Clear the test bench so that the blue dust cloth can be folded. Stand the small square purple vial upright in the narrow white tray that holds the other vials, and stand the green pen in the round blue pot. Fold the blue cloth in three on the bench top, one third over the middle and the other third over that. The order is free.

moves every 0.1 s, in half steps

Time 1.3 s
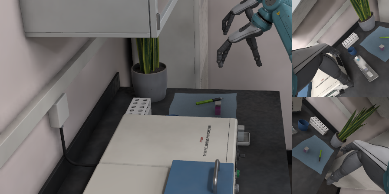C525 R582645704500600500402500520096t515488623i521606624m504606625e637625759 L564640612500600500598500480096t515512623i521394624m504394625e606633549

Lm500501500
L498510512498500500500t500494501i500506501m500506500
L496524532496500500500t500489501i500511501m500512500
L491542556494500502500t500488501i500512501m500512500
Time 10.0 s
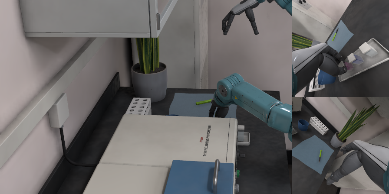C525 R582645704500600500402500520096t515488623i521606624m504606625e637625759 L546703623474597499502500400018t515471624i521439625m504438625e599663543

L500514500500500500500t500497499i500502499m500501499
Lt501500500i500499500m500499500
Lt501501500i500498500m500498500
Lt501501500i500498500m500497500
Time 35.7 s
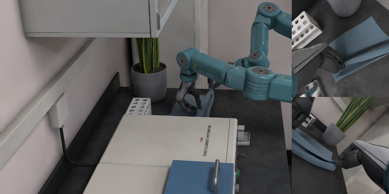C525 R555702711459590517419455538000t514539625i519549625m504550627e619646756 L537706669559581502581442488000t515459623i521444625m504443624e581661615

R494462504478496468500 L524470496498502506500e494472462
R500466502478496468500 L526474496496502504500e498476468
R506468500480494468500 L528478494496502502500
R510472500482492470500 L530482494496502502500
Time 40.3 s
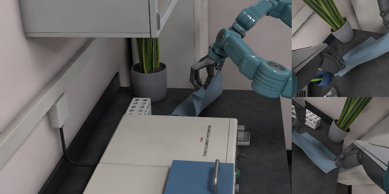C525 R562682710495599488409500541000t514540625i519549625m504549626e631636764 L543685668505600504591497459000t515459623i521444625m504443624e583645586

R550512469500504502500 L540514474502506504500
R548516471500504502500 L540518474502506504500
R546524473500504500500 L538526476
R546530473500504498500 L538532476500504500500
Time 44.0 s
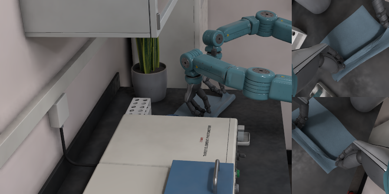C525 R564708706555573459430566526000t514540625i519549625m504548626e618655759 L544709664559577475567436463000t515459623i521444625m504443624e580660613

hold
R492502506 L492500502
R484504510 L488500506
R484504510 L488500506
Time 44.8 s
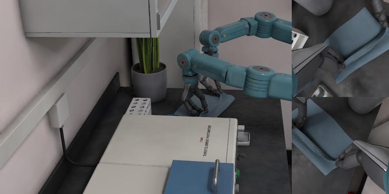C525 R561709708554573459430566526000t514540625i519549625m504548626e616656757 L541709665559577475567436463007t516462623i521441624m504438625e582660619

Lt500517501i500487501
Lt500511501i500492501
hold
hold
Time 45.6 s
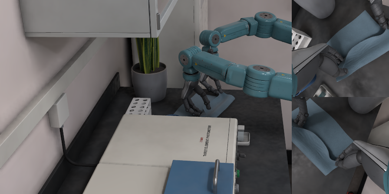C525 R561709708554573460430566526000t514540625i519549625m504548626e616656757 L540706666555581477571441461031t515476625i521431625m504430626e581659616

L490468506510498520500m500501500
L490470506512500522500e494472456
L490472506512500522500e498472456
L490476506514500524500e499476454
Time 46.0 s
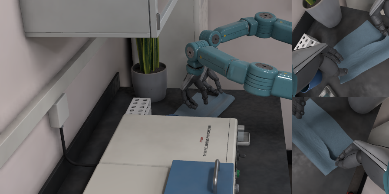C525 R561709708554573459430566526000t514540625i519549625m504548626e616656757 L538700667541590484579456458031t515476625i521431625m504431626e580653607

R500500500 L490478508514500528500
L490480506514500528500
L490484506514500526500
L492488504512500520500
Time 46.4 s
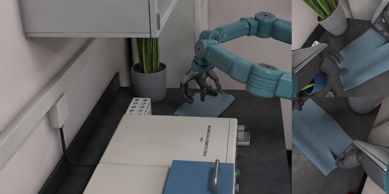C525 R561709708554573459430566526000t514540625i519549625m504548626e616656757 L535697669522597494586477454031t515476625i521431625m504431626e580650598

L496492502508500512500
L498496502504500506500
hold
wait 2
Rt502514496i501491497m500497498 Lt500502500i500498500m500497500
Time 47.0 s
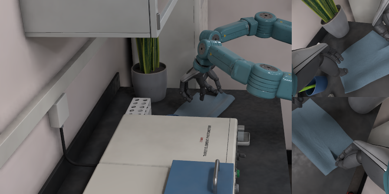C525 R561709708554573460430566526000t514540625i519549625m504548626e616656757 L534696669518598496587482454031t515476625i521431625m504431626e580650595

Rt501501498i502503500m500508499
Rt501487500i501517501m500519500 Li500498500
Rt500481499i500518500m500523501
Rt501481500i500521499m500516500
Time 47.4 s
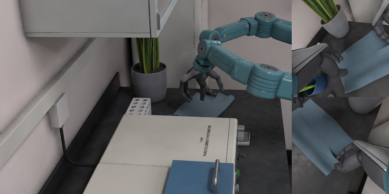C525 R561709708554573459430566526022t515527624i521564626m504564625e616656757 L534696669518598496587482454035t515478625i521428625m504428626e580650595

Rt500490500i500511500m500510500
Rt500497500i500505500m500509500
Rm500510501
Rm500510502
Rm500511502
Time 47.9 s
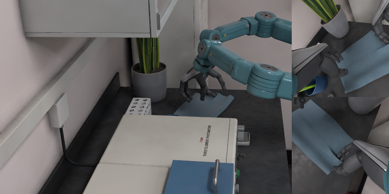C525 R561708708554574460430566526033t515521624i521572625m504568624e616656757 L534696669518598496587482454035t515478625i521428625m504428626e580650595

R496500502502500502500 L496502500500500502500
R492488504506500508500m500511502 L490502500502500504500
R488478506510500516500m500510502 L482504502502502506500
R486470506514500520500m500503501 L478504502502504508500
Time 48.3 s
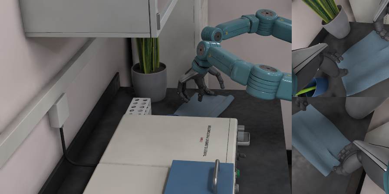C525 R559706709548580464425559529039t515521624i521572625m504579626e617653757 L532697670515599497587485453035t515478625i521428625m504428626e580650595

R482470506516500522500m500495500 L474506504502504512500
R476474504516500524500m500493499 L468508502504506514500
R472480502518500528500 L464514504504506514500
R466488502522498530500 L460518506504506514500
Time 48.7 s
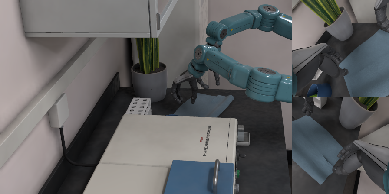C525 R553701710532591475415539536036t515521624i521572625m504573625e619648757 L524699670506600499586494449035t515478625i521428625m504428626e580653595

R462494500524498530500m500499500 L462522508504506514500
R460502498524498530500e496480482 L468526506504504510500
R462508500522498530500 L476526506502502506500
R464518504522498530500 L484524506e498510512
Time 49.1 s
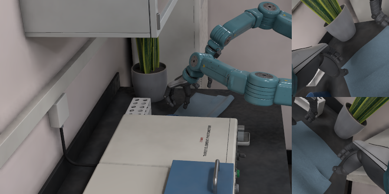C525 R544702711511599491409514539036t515521624i521572625m504572625e618645754 L518704672500600500585501447035t515478625i521428625m504428626e579657597

R472526506520498526500 L488522506500500502500e500506508
R480526506514498518500 L492516502
R488520504508500510500 L496508500
R496512502504500506500 L498504502
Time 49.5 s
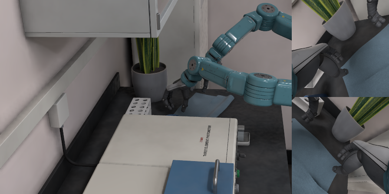C525 R540707712500600500408500539036t515522624i521572625m504572625e616646752 L517707672499600500585501447035t515478625i521428625m504428626e578658598

hold
hold
hold
R498502500 L500502500
R496512500 L500512500
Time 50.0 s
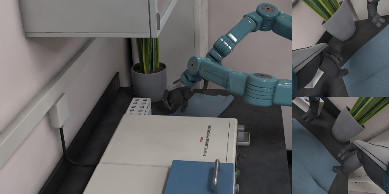C525 R540707712499600500408499539036t515522624i521572625m504572625e616646752 L516707672499600501585501447035t515478625i521428625m504428626e578658598

R494522498 L500522500
R494526498 L500526500
R494522500 L500524502
R496516500 L500516502
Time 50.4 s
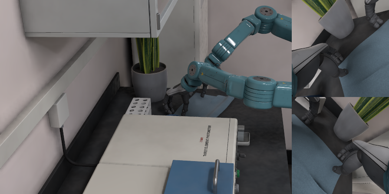C525 R538712712499600500408499539036t515521624i521572625m504572625e615649752 L516712673499600501585501447035t515478625i521428625m504428626e578661598

R500512500 L500510500
R500512500500500498500 L500510500500502500500
hold
R500510500 L498510500
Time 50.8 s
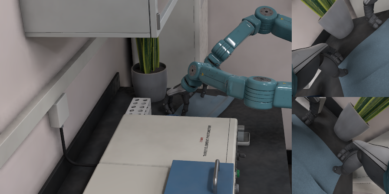C525 R538712712499600500408499539035t514522624i521572625m504572625e615649751 L517712673499600501584501446035t515478624i521428625m504428626e578661599

Rt501502500i500497500m500498500 Lt500498500i500503500m500503500
Ri500498500m500499500 Lt501496499m500502499
Rt501506499i500496499m500498499 Lt501491499i500505499m500503499
R498508502t501500500i500499500m499500500 Lt501486497i500507498m500504498
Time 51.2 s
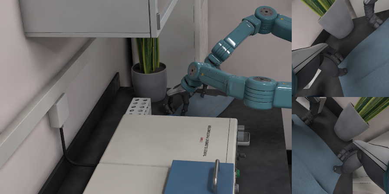C525 R539712712500600500408500539030t515524624i521569625m504570625e614649751 L517712673499600500584501446026t515473624i521432625m504431625e578661599

Rt501504500i500497500m500499500 Li500507498m500504499
Rt501508499i500495499m500497500
Rt501512498i500492498m501496499 Lm500502500
Rt501511498i500493498m500495499 L500508500t500497500i500502500m500502500
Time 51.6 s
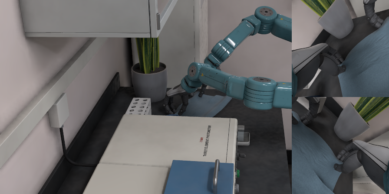C525 R538712712500600500408500539018t515532623i521563624m504567624e614649751 L517713673499600501584501446013t516464622i521438623m504434624e578662598

Rt501508498i500495499 Lt500496500i500502500m500503500
R500506500i500496500m500497500 Li500503500
R500508500t500504499m500497500 L500510500m500503500
Rt500503500i500497500 Lt500500501i500500501
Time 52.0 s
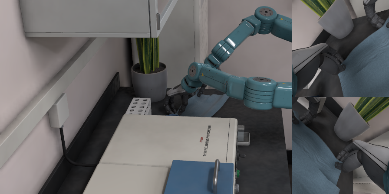C525 R538712712499600500408499539009t516537622i521559624m504563624e614649751 L517713673498600501584502446008t516461622i521440623m504437624e578662598

Rt500501500i500499500 Lt500503501i500499501m500501501
R500510500t500499501 Lt500504501i500498501
Lt500502501i500500501m500501501
Rt500504500i500497500m500498500 Lt500499500i500501500m500502500
Rt500505499i500496499 Lt500496499i500503499m500503499
Rm500497500 Lt500493498i500505498m500504499
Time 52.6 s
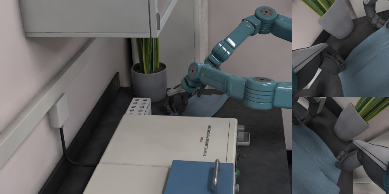C525 R538712712499600500408499539007t516538622i521558624m504561624e614649751 L517713673498600501584502446008t516462622i521441624m504438624e578662598

R500510502t500505499i499495499m500497500
Rt500504499 L500510498
L500510498m500502500
Rt500504499i500495499m500498500
Lt500497499
Li500503500
Rt500505499i500495499m500498500
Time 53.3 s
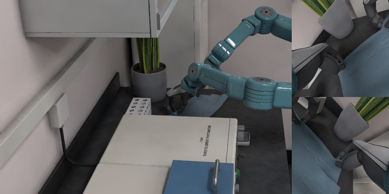C525 R538712712499600500408499539001t516540622i521556624m504558624e614649751 L516713673498600501584502446001t516459621i521444624m504441624e578662598

Rm500498499 L500512498t500496499m500502500
Rt500506498i500494498 L500512498i500503499
Rm500497499 Lt500495499i499504499m500502500
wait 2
R504500500502502508500 L502500496504498506500t500494498m501503499
R506488498506502518500 L504488492510498514500
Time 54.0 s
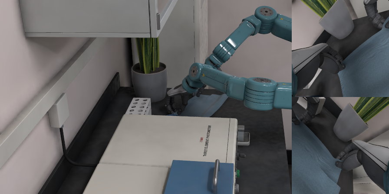C525 R539712712495600501408495539001t516540622i521556624m504556624e615649752 L517712673495600503584506447001t516458622i520443624m504442624e578661597

R510478496506502522500 L506476490514498518500i500505498
R514472494506502524500 L512470490514500518500
R520474492508502526500 L518472488516498520500
R526476488510502530500 L524476484520498522500
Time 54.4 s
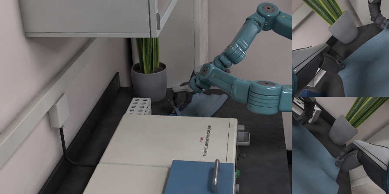C525 R541706711477597507411476540001t516540622i521556624m504556624e617646754 L519706671481597514583524449001t516458622i521443624m505442624e579660586

R534478484510504534500 L532478482522496526500
R540482478510504534500 L538482480524496528500
R544490474512504530500 L540490478522498526500e515530438
R544498474512504528500 L540498474520498524500e517534442
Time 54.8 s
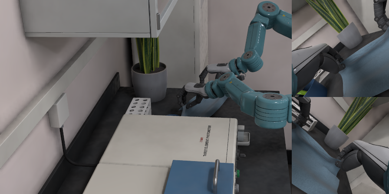C525 R549703706455588515421453539001t516540622i521556624m504556624e617644753 L526703667462588528577547457000t516458622i521443624m505442624e581664573

R544506474512504524500 L542506476516498522500
R542516476510504520500 L542514478514498518500
R538522478508504514500 L536518480512498514500
R532524482504502510500e480504466 L530522484508498510500
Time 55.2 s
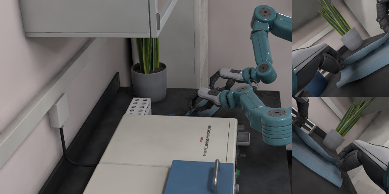C525 R557705702444580521430440538001t516540622i521556624m504556624e612646746 L534705663451580536571560463000t516458622i521443624m505442624e584673564

R524522488502500506500e486496464 L522522490504498508500
R514516492502500504500e490494470 L514518492502498506500
R506508496 L506510496502498504500
hold
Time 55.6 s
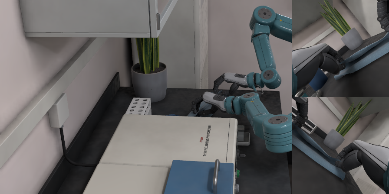C525 R560708701441578522431438537001t516540622i521556624m504556624e610646740 L537708661447577537569564465000t516458622i521443624m505442624e586678562

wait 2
L500502500
Ri499494498
Rt500501500i499499499m500502500 Lt500500499i500501500m500499500
Rt499491502i500507501m500508501 Lt499510502i500493501m499493501
Rt499485502i500513501m500512501 Lt499516502i500488501m499489501
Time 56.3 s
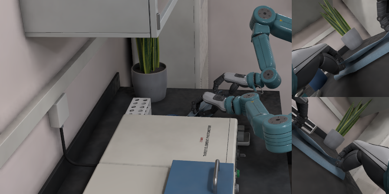C525 R560708701442578522431438537004t516539622i521557624m504559625e610646740 L537708661447577537569564465004t516460622i521442624m505440624e586678562

Rt499485502m500510501 Lt499515502i500488501
Rt500491501m500506500
hold
hold
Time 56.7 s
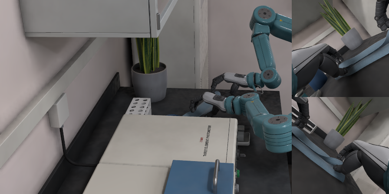C525 R560708701442578522431438537029t515525624i521569625m504569625e610646740 L537708661448577537569564465029t515475624i521431625m504431625e586678562

hold
hold
R502498498 L502498498
R512488494498500496500 L512486494496500494500
R524472488496500490500t500498500i500502500m500502500 L522470488492502488500t500503500i500498500m500497500
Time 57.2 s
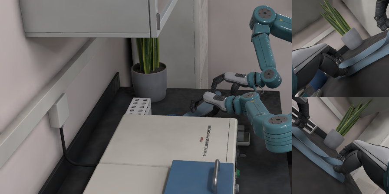C525 R561707700442579521430439538030t515525624i521569625m504569625e611645740 L538707661449578536570562465030t515475624i521431625m504431625e586677562

R528456486492500484500t500492500i500508500m500508500 L526456486490502484500t500509500i500492500m500491500
R524446486490498480500t500490500i500510500m500510500 L522448486488502480500t500510500i500491500m500490500e506434490
R514430492488498476500 L514432492486502476500e506414498
R508416496486498472500 L508416496484502472500
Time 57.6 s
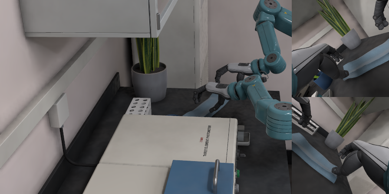C525 R566696697454587516423452541047t515516625i521578626m504578625e617637745 L542696658461587530577549459048t515484624i521422625m504421625e587663560

R502412498486498470500 L504410498482502470500
R500418498486498472500 L504416500482504472500
R500436498488498478500 L504434500488504478500
R502458500492498486500 L504456500492502484500
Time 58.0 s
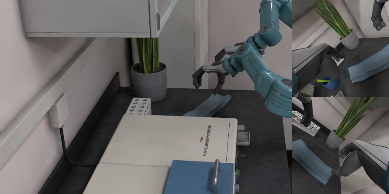C525 R567680696471596506414472543050t515515624i521579625m504580625e625630751 L544680657478595520583529453050t515485624i521421625m504420625e588649564

R500478500496500492500 L500478500496500490500
L500490500
R500498500
hold
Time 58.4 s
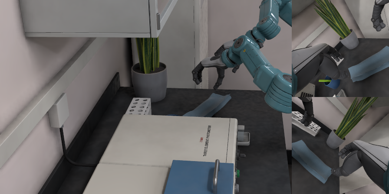C525 R567677696475597504413476543050t515515624i521579625m504580625e626629752 L544677657483597519584524452050t515485624i521421625m504420625e588647565

hold
hold
hold
hold
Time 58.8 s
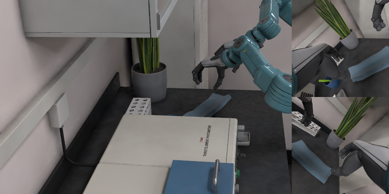C525 R567677696475597504413475544050t515515624i521579625m504580625e626629752 L544677657482597519584524452050t515485624i521421625m504420625e588647565

hold
hold
hold
hold
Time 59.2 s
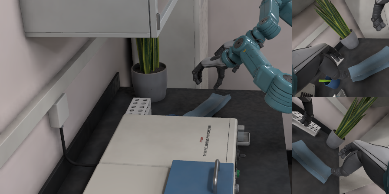C525 R567677696475597504413475544050t515515624i521579625m504580625e626629752 L544677657482597519584524452050t515485624i521421625m504420625e588647565

done
